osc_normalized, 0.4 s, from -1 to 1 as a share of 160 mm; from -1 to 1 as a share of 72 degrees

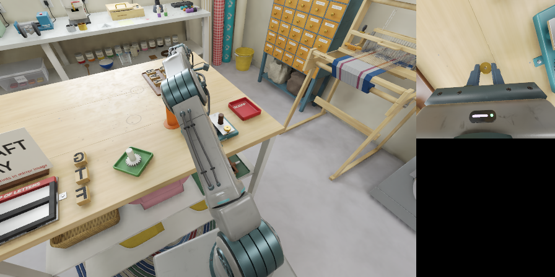R 705 -121 32, -6 -25 -97, -97 24 0, 25. Base. Head -23 47. Camera -18 119 568, 63 -26 -73, -38 -92 0

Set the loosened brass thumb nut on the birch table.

[0.005, 0.017, -0.024, -0.267, 0.065, 0.004, 1.00, 0.000, 0.000, 0.000, 0.000, 0.000]
